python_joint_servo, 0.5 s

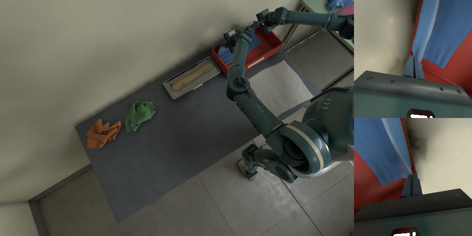R joints 78 27 -89 64 -122 55 -43, 691 -184 105, 56 1 -83, 83 -1 56, 2. L joints 80 4 -95 50 -123 58 -32, 688 27 104, 56 -1 -83, -83 0 -56, 2. Torso joints 463. Base. Camera 129 574 1133, 30 -8 -95, -51 -86 -9
right.servo_j([1.359, 0.470, -1.562, 1.118, -2.123, 0.960, -0.745])
right.gripper.move(0.002)
left.servo_j([1.396, 0.067, -1.654, 0.874, -2.146, 1.010, -0.566])
left.gripper.move(0.002)
torso.move(0.463)
base.move(0.000, 0.000, 0.000)

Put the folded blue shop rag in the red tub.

right.servo_j([1.320, 0.473, -1.576, 1.123, -2.160, 0.924, -0.713])
right.gripper.move(0.001)
left.servo_j([1.360, 0.070, -1.675, 0.882, -2.181, 0.980, -0.530])
left.gripper.move(0.001)
